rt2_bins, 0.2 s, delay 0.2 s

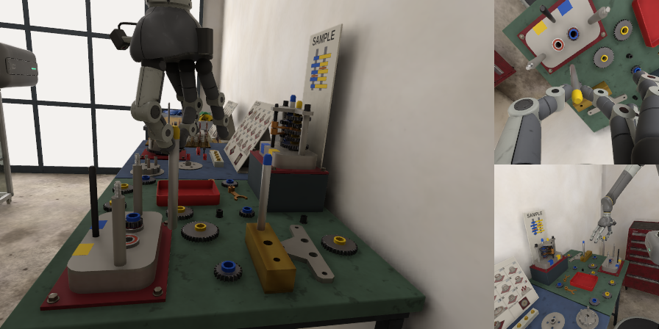R 422 -257 221, 6 5 -100, 72 69 8, 9, tips 0 -18 175, 30 96 176, 0 14 177, -30 99 175. Base. Camera 356 -711 300, 37 89 -25, 93 -37 8

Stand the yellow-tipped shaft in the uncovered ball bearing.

0 104 132 126 128 128 128 255 128 128 128 128 128 128 128 128 128 128 128 128 128 128 128
